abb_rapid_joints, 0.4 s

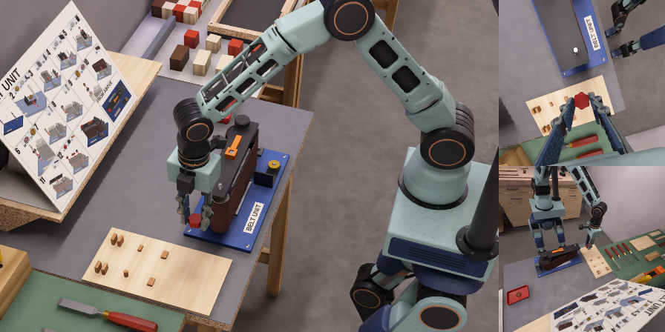R joints -7 37 22 98 -17 49 -49, 503 203 133, 0 0 -100, -100 8 0, 34. Torso joints 404. Base. Camera 96 1234 1400, 19 -68 -71, -95 -30 3
MoveAbsJ [-6.9,36.5,22.1,97.7,-17.5,49.1,-49.0], vmax, fine, tool0;
g_MoveTo 33.6;
Set_torso [404.0];
Set_base [0.0,0.0,0.0];

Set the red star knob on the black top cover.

MoveAbsJ [5.3,33.4,34.2,100.5,-23.0,53.5,-92.1], vmax, fine, tool0;
g_MoveTo 21.7;
Set_base [-0.1,-0.1,0.0];
